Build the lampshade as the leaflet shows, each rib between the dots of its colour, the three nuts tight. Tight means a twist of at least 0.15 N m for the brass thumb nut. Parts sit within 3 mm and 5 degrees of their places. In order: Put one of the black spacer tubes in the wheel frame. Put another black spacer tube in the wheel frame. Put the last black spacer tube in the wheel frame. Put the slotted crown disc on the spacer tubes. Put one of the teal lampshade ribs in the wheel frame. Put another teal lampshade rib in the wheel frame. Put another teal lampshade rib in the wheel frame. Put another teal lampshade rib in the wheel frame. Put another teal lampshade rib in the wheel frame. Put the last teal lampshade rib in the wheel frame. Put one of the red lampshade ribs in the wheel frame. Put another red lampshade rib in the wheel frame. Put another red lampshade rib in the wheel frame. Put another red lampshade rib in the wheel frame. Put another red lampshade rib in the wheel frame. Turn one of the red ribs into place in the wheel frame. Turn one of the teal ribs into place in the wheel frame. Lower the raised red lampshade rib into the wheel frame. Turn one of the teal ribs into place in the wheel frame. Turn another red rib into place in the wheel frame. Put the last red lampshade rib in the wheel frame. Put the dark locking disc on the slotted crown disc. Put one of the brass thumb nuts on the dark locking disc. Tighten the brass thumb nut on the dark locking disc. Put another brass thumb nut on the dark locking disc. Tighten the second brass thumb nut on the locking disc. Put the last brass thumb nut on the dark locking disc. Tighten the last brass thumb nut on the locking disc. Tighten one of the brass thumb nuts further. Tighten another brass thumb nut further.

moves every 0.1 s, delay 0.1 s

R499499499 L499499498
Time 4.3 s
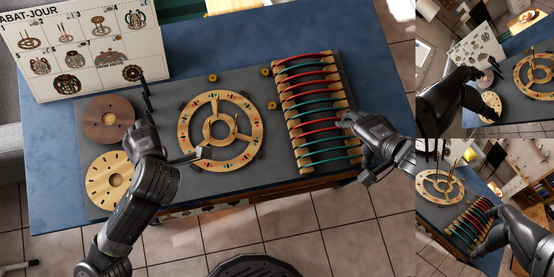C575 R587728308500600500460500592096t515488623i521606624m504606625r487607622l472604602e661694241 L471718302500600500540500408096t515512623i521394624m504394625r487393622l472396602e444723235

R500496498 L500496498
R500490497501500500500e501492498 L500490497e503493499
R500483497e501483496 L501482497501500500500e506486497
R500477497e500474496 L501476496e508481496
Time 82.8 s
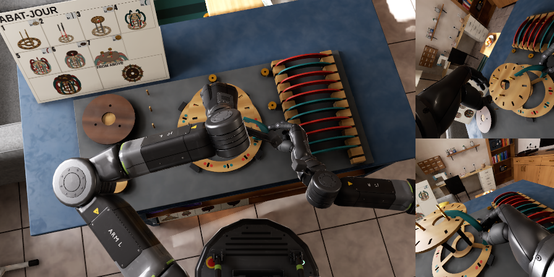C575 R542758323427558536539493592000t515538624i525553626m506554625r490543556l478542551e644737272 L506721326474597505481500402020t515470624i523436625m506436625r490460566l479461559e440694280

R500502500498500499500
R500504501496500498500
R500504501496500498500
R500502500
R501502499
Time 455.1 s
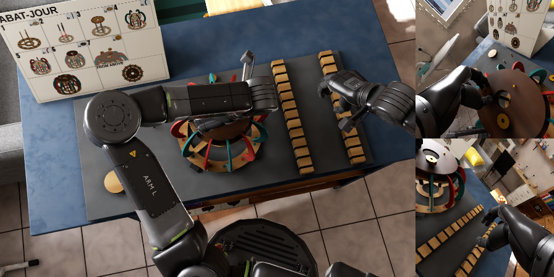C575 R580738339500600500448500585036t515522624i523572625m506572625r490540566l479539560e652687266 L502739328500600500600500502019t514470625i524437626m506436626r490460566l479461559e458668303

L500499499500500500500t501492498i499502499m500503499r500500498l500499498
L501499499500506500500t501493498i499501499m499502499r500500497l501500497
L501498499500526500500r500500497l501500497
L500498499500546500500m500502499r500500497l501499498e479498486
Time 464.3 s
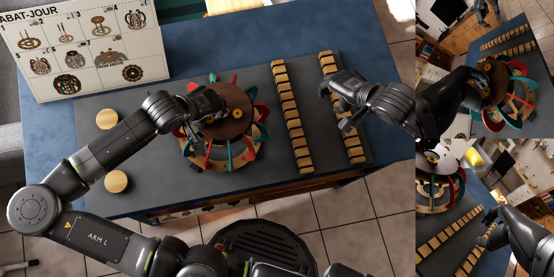C575 R580738339500600500448500585036t515522624i523572625m506572625r490540566l479539560e652687266 L501739328500600500430500429028t516475625i524433625m506431625r490459560l479460554e421690264

L502499500500455500500
Re499500501 L501499500500455500500i500499500r500500501l500500501e513486527
L501499500500452501500r500500502l500500502
L501499500500448501500
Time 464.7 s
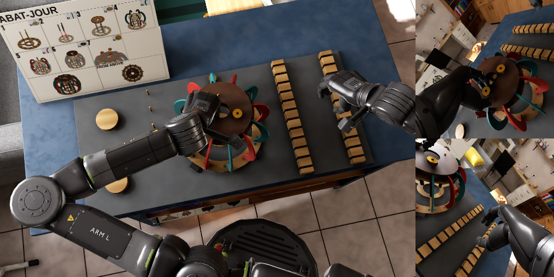C575 R580738339500600500448500585036t515522624i523572625m506572625r490540566l479539560e652687266 L501739328501600500487500401029t516475625i524432625m506431625r490459561l478460555e426685274

L501500499500445501500t499500500i499500500r500500502l500500502e540478553
L501499499500443501500i499500500r500500502
L500499499499443501500r500500502l500500502e545481544
L500499498499444501500r500500502e543485536
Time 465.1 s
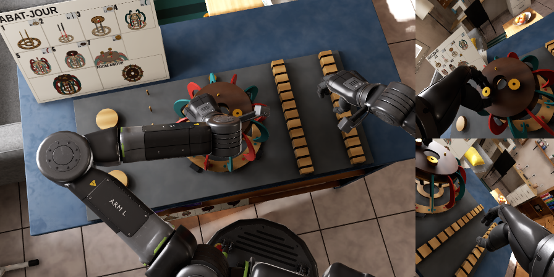C575 R580738339500600500448500585036t515522624i523572625m506572625r490540566l479539560e652688266 L502739328501600501561500421029t515475625i524432625m506431625r490459563l478460557e443677294

L500499498498444501500t500494500i500505500m500505500r500501502l501501502e542478528
L500499498498443501500r500501502e540474521
L500498498499453501500t500494500i500505500m500505500e529480513
L501498498500475501500t501500500i500505500m500505500
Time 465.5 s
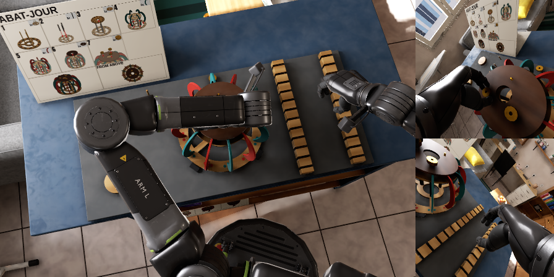C575 R580738339500600500448500585036t515522624i523572625m506572625r490540566l479539560e652687266 L502739328501600500599499489021t514472625i524436625m506436625r490460566l479461559e457669303

L500499499i500505500m500505500
L499499499499499500500t501496499i500501499m500501499
Lt501490498i499502499m500501499r500500498l500500499
Lt501488497m500501499r500500497l500500497
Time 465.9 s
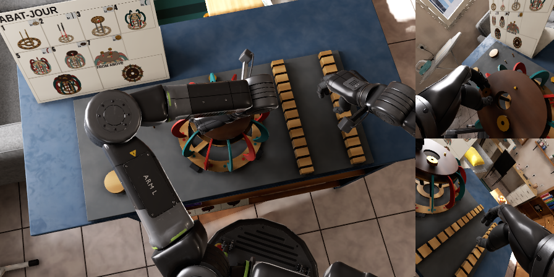C575 R580738339500600500448500585036t515522624i523572625m506572625r490540566l479539560e652687266 L501739328500600500600500502019t515473625i524439625m506439625r490460566l479461559e458669303

L501499498500510500500r500500497
L500499498500531500500t501491498i500503499m500502499r500500497l501500497e489496492
L499499499500548500500t500492498r500500497
L499499499501555500500r500500497l501499498
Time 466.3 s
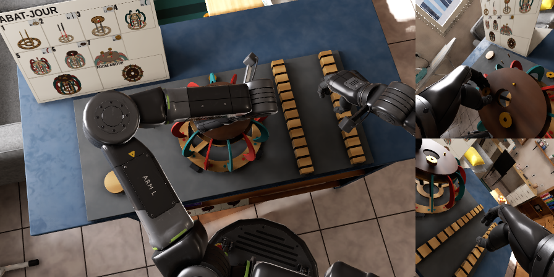C575 R580738339500600500448500585036t515522624i523572625m506572625r490540566l479539560e652687266 L502739328500600500596499474018t516470625i524438625m506438625r490460562l479461556e453668300

L500499499501556500500r500500497l500499498e461508472
L500499498500557500500
L500499498500555500500e452531458
L500499499501554500500t498492498r499499499l500499499
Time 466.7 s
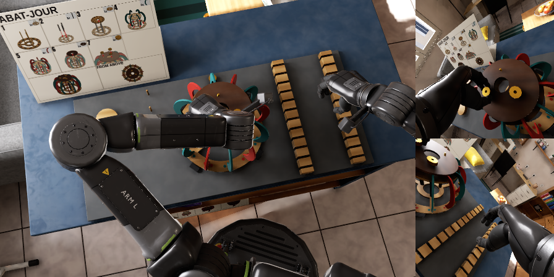C575 R580738339500600500448500585036t515522624i523572625m506572625r490540566l479539560e652687266 L502739328500600499548499412017t516470624i524437625m506438625r491460559l479460554e436675287

L499499499501553500500
L500499499501551499500
L500499499500548499500i499504499r500499499l500500499
L500499499500546499500
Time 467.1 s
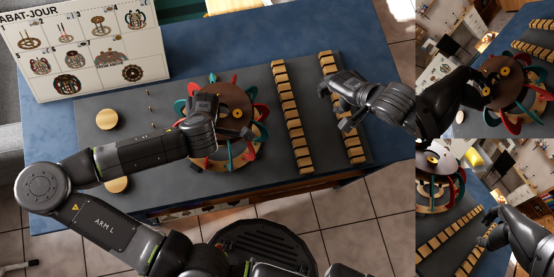C575 R580738339500600500448500585036t515522624i523572625m506572625r490540566l479539560e652687266 L502739328500600500476499403017t515469624i524437625m506437625r490459558l478459553e423687269

L500499499500544499500
L500499499501543499500
L500499499500543499500
L500499499500543499500
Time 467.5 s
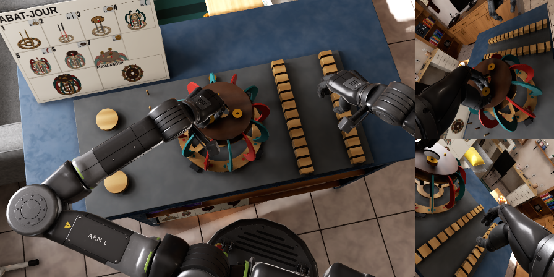C575 R580738339500600500448500585036t515522624i523572625m506572625r490540566l479539560e652687266 L502739328500600500423500437017t515469624i524437625m506437625r490459558l478459552e422690265

L500499499500545500500
L500499499500547500500
L500499499499549500500
L500499499499552500500t499495499m500505499r500499500
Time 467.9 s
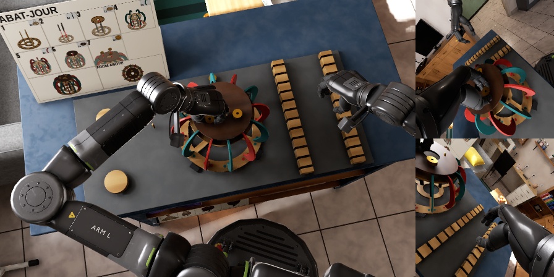C575 R580738339500600500448500585036t515522624i523572625m506572625r490540566l479539560e652687266 L501739328500600501400500497017t514469624i524437626m506437625r490459558l478459552e427685275

L501499499499556500500
L501499499500556500500e534487542
L501498499500546500500
L500498499500525500500
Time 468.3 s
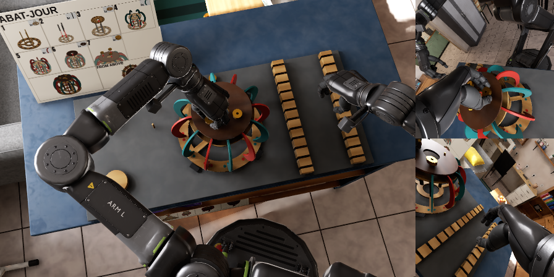C575 R580738339500600500448500585036t515522624i523572625m506572625r490540566l479539560e652688266 L502739328500600500427500568017t515469625i524437625m506437626r490458558l478459552e439680291

L500499498t499496499i500502499m500502499
L500499498500501500500t500499500i500501500m500499500
L500499498500492500500t500501500i500499500
L500499499500474501500t500502500i500498500m500498500
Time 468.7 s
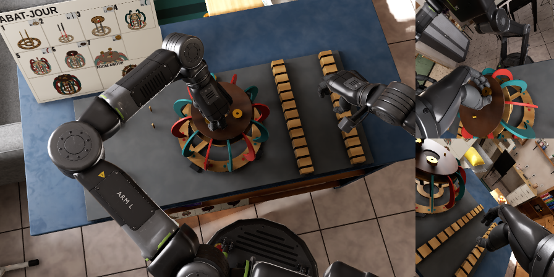C575 R580738339500600500448500585036t515522624i523572625m506572625r490540566l479539560e652687266 L502739328501600500437500577018t515470625i524437625m506437626r490458558l478459552e440680292

L500499499500458501500t500502500i500497500m500498500
L500499499500453500500t500503500i500497500m500497500
L501499498500451499500t500504500i500496500m500495500r500500502l500500502
L501499499501452499500m501495500r500500504
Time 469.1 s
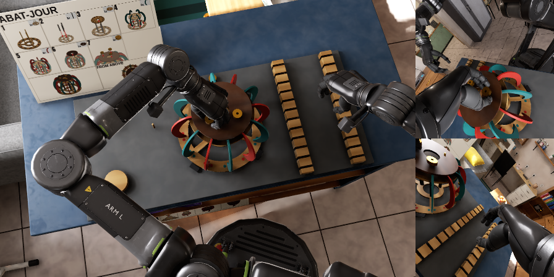C575 R580738339500600500448500585036t515522624i523572625m506572625r490540566l479539560e652687266 L501739328499600500405500530024t514473625i524434625m506434626r490458558l478459552e429685279

L501499499501452500500t501493500i500505500m501505500r500502508l501502507
L501499499500453500500t501493500i500505500m500505500
L502499499500461499500t501493500i500506500m500506500
L501499499501478499500t500499500i499501500m500506500
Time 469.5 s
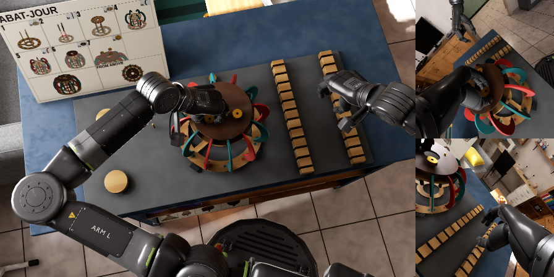C575 R580738339500600500448500585036t515522624i523572625m506572625r490540566l479539560e652688266 L501739328500600500407500463020t514470625i524435626m506435626r490460566l479461559e422689267

Lt502495498i499502499m500502499
Lt503490497i499504499m500503498r500500497l500499498
L501499499l501500497
L501499498500502500500t503491498r500500497l501500497
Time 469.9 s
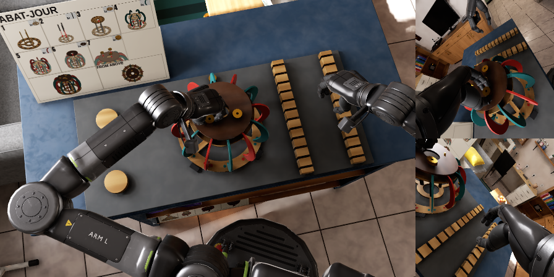C575 R580738339500600500448500585036t515522624i523572625m506572625r490540566l479539560e652688266 L501739328500600500412500452018t514470624i524436626m507436626r490460564l479461558e422690266

L501499498500506500500m499504499r500500497l500500498
L501499499500508500500r500500497l500500498
L501499499500506500500
Lr500499497l500499498
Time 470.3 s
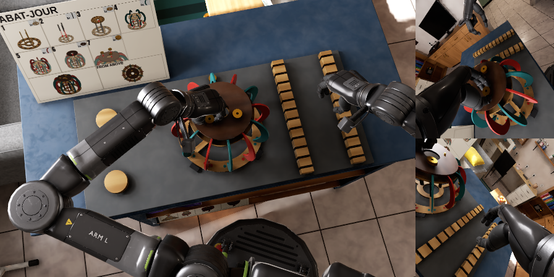C575 R580738339500600500448500585036t515522624i523572625m506572625r490540566l479539560e652688266 L501739328500600500409501460018t515469624i524436626m506437626r490460561l479461555e422689267

hold
hold
Lt502489497i499505498m500504498r500499499l500499499
L501500498t502484495i499508497m500506497
L501500498500502500500t502481494i499509497m500507497r500499499l500499499
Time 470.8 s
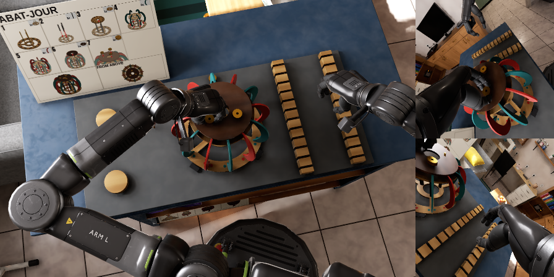C575 R580738339500600500448500585036t515522624i523572625m506572625r490540566l479539560e652688266 L501739328501600500408501461017t514469624i524437625m506437625r490458558l478459553e422689267

L501500498500505500500m500507497r499499498l500499499
L501501499500514500500
L501501498500523500500l500500499
L502501498500529500500
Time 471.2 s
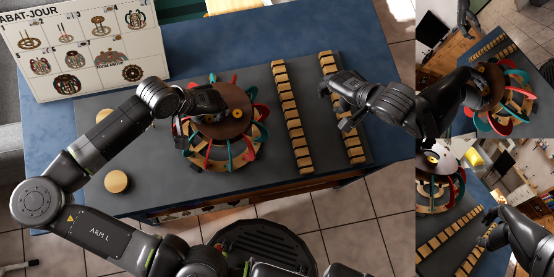C575 R580738339500600500448500585036t515522624i523572625m506572625r490540566l479539560e652688266 L501739328500600500402500478016t516468624i524436625m506438625r490458556l478458552e424688270

L502501498500530500500
L501501498500530500500
L501501497500530500500t498483495i498510497m500505498r500499499
L501501497500530500500
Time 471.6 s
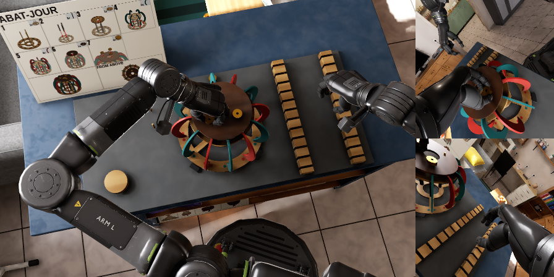C575 R580738339500600500448500585036t515522624i523572625m506572625r490540566l479539560e652688266 L502739328500600500402500520016t517468624i524436625m506439625r490457556l478458551e428686278

L501501497500530500500e516494522
L500502497500530500500
L500502497500530500500
L500502497499530501500t496483494
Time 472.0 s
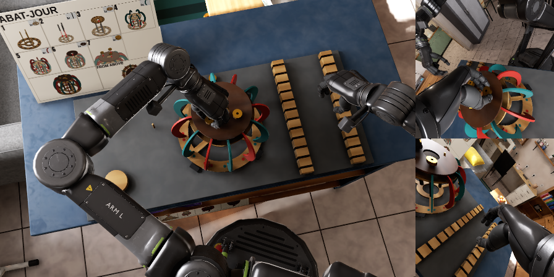C575 R580738339500600500448500585036t515522624i523572625m506572625r490540566l479539560e652687266 L502739328501600501418500558016t517468624i523436625m506439625r490457556l478458551e435684287

L500502497499528501500e518495519
L500502497500518500500
L500502497500508500500
Lt494483494m501503499
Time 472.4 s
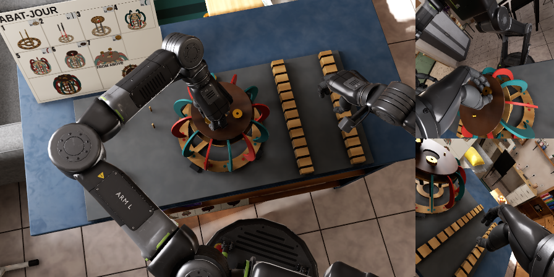C575 R580738339500600500448500585036t515522624i523572625m506572625r490540566l479539560e652687266 L502739328500600500436500577015t517468624i524436625m505439624r490457556l478458551e439683292

hold
hold
Lt495487496i499508498
Lt498496499i500503500m500501500
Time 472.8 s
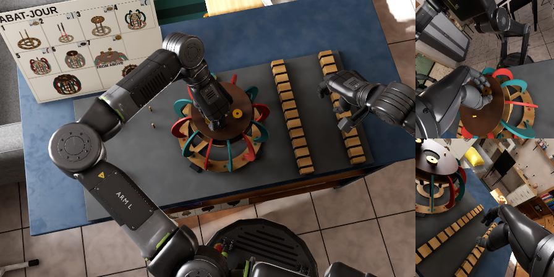C575 R580738339500600500448500585036t515522624i523572625m506572625r490540566l479539560e652687266 L502739328500600500436500577016t517468624i524436625m506439625r490457556l478458551e440682292

Lt500501500i500499500m500499500
Lt500501500i500498500
L499502498t500501500i500497500m500498500
Lt500502500i500497500m500498500
Lt500506500i500493500m500494500r500501501l500501501
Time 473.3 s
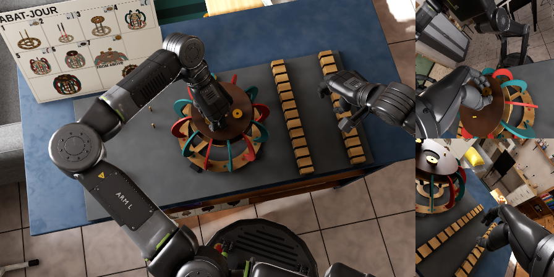C575 R580738339500600500448500585036t515522624i523572625m506572625r490540566l479539560e652687266 L502739328500600500437500577020t517470624i524434625m506436625r490457556l478458551e440682292

Lt499510500i500490500m500490500r500501502l500500503
Lt499512500i500490500r500502506l501502505
Lt498511500i500492500m500496500r500501504l501501503
L500491499t498508500r500503504l501502503
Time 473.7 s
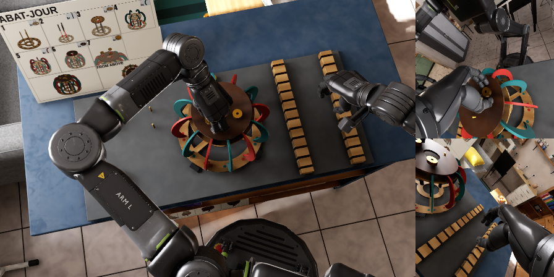C575 R580738339500600500448500585036t515522624i523572625m506572625r490540566l479539560e652687266 L502739328500600500437500577038t516479624i524425625m506427625r490459561l478460555e440683292

L500472499t499503500i500499500r500501505l501501504
L500466499t500495500
L500480498t501488499i500505500m500503499r500499501l500500501
L501494498t500497500i500504500m501501500r500499501l500500501
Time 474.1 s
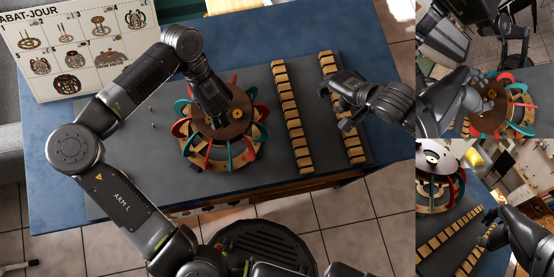C575 R580738339500600500448500585036t515522624i523572625m506572625r490540566l479539560e652687266 L501730328500600500437500577036t515478624i524425625m506428625r490460565l479461559e439681291

Lt500498500i500502500m500502500
L501499500t500504501i500501500m500499501
R500499499 L500499499r500500501 B500500499
R497499499500499500500 L498499497500499500500 B500500497
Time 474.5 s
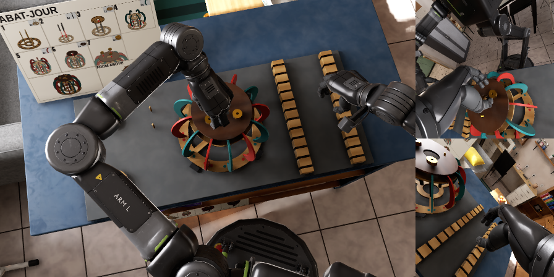C575 R580738339500600500448500585036t515522624i523572625m506572625r490540566l479539560e652687266 L501730328500600500437500577035t515478624i524428625m506428625r490460566l479461560e439681292

R495499500 L495499496 B500500494
R492499501500498500500 L492499495500498500500 B500500490
R489499501500497500500 L490499494500497500500 B500500487
R487499502500497500500 L489498493500497500500 B500500484
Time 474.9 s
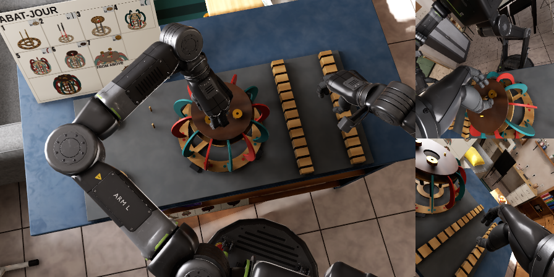C575 R580738339500600500447500585036t515522624i523572625m506572625r490540566l479539560e651688265 L501730328500600500436500577036t515479624i524428625m506428625r490460566l479461560e439681292

R485499502500497500500 L487498493501497500500 B500500482
R484499503501496500500 L485499492501496500500 B500500480
R481499503501495500500 L483499491500495500500 B500500478
R481498503500495501500 L483499490499495500500 B500500477
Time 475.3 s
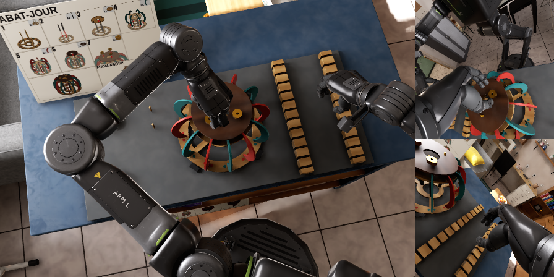C575 R580738339500600500447500585036t515522624i523572625m506572625r490540566l479539560e649688263 L501730328501600500436500577036t515479624i524428625m506428625r490460566l479461560e438683292

R481499503500496501500 L483499490500496500500 B500500477
R481499503500496500500 L483499491500496500500 B500500477
R481499502500496500500 L483499491500495501500 B500500477
R482499502501496500500 L484499491500495501500 B500500479
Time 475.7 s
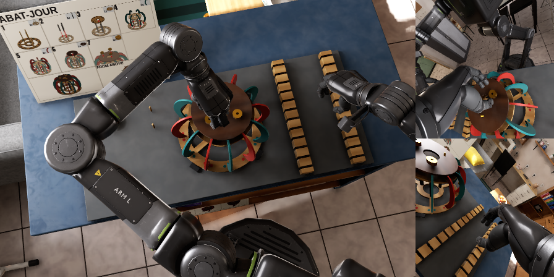C575 R580738339500600499448500585036t515522624i523572625m506572625r490540566l479539560e646689260 L501730328500600500436500577036t515479624i524428625m506428625r490460566l479461560e437686293

R483499502501496500500 L485498491500496500500 B500500480
R484498503500496500500e487498508 L486498492500497500500 B500500482
R487498502500497500500e489497507 L488499494500497500500 B500500484
R489499501500497500500 L491499495 B500500487
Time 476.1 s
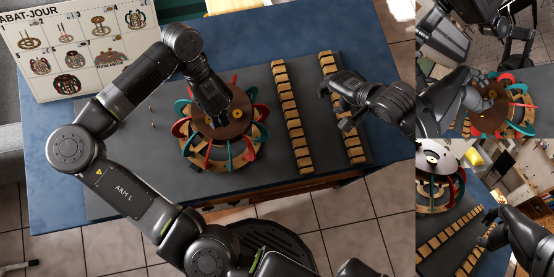C575 R580738339500600500448500585036t515522624i523572625m506572625r490540566l479539560e644689259 L501730328500600500436500577036t515479624i524428625m506428625r490460566l479461560e437688294

R493499500 L493498495500498500500 B500500490
R495499500 L496499496 B500500493
L498499497
hold
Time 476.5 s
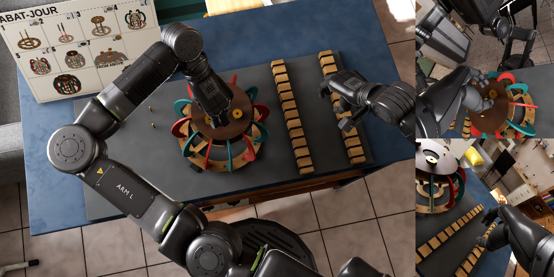C575 R580738339500600500448500586036t515522624i523572625m506572625r490540566l479539560e643689258 L502730328500600500437500578036t515479624i524428625m506428625r490460566l479461560e438689294

hold
L501499509499495500500
L501498522499490501500
R500499499 L501498536498484501500
